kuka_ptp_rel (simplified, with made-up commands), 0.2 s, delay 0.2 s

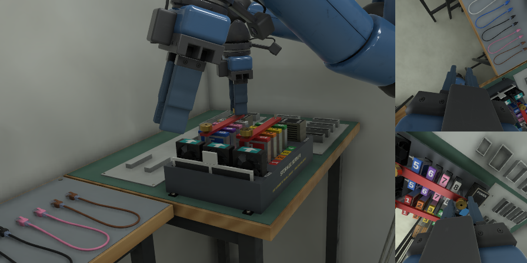R joints -34 20 87 0 -106 -7, 474 48 131, 0 0 -100, 66 -75 0, 34. L joints 50 0 131 0 -112 0, 321 504 238, 22 26 -94, 77 -64 -1, 25. Torso joints 830. Base. Camera 48 850 352, 54 -79 -29, -84 -55 -7

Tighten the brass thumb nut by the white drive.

R: PTP_REL {A1 0.02, A2 0.05, A3 -0.13, A4 0.05, A5 -0.01, A6 -22.34}
